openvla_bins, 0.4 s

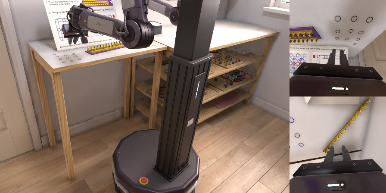R -80 -482 1488, -17 72 67, -62 -61 49, 25. L -365 -278 1095, -42 33 85, -83 23 -50, 14. Base. Camera 1216, 7 -86 -51

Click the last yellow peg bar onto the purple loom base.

114 127 129 87 208 180 59 128 128 128 128 128 128 32 128 128 128
